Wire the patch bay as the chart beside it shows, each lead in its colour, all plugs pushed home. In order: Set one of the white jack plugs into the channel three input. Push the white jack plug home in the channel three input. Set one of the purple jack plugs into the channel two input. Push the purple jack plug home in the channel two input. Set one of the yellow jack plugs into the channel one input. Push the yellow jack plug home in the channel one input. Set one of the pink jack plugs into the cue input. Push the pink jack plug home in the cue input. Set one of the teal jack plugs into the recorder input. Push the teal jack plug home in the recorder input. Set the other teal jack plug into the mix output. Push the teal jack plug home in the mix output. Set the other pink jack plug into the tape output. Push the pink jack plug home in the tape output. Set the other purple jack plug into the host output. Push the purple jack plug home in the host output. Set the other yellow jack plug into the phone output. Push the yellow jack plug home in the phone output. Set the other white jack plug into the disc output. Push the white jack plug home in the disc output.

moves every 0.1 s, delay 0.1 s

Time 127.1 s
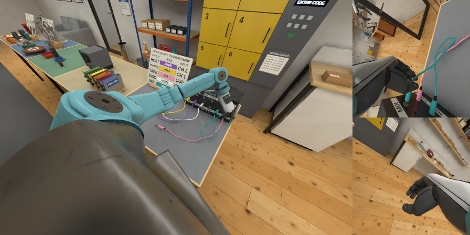C548 R639580205500600500581500558025t515527624i523566625m507567625e587537125 L566617363520594528452485586003t515462624i524444626m506444626e486577342 E555548

L501500504t500495500
L503500506t500495500i499504499
L504500507t500495500i499502499
L505500508t500494498i498506498m500504499
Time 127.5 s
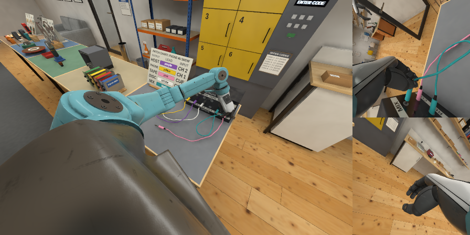C548 R639580205500600500581500558025t515527624i523566625m507567625e587537125 L566617363519594527452485586000t515458625i525447626m506443626e487577342 E555548

L506499509t501484493i496512496m499509496
L506499509t502473487i494519492m499516493
L506499510t502473486i493521491m499516492
L507499511t501475487
